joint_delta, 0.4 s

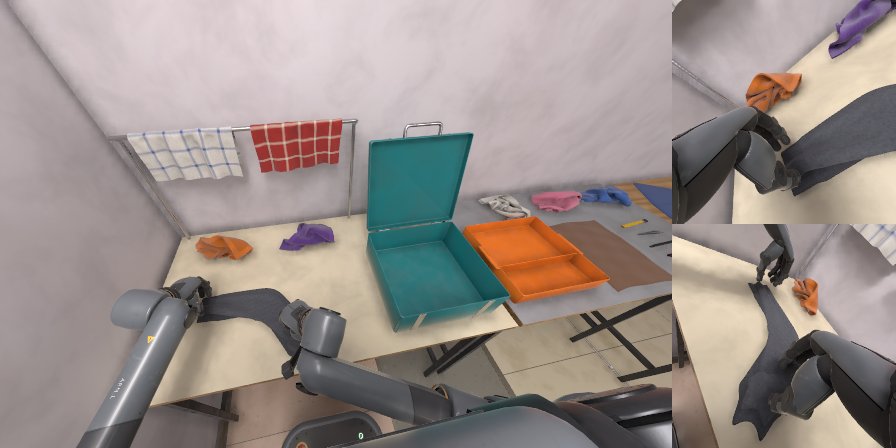R joints 2 21 -62 119 -9 -69 35, 367 52 52, 0 1 -100, 84 54 1, 40, tips 17 19 123, 26 75 124, 6 75 124, -15 75 121. L joints -11 29 -9 115 15 -62 20, 496 319 53, 1 0 -100, -100 -2 -1, 40, tips 17 -18 124, 26 -75 125, 6 -75 125, -15 -75 121. Torso joints 725. Base. Head -10 45. Camera 130 -14 683, 70 -12 -71, -17 -98 0

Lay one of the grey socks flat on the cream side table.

R502502505523508477493500t500500500i500500500m500500500r500500500 L503506507518508479502500t499500500i500500501m500500500r500500500 B500500500
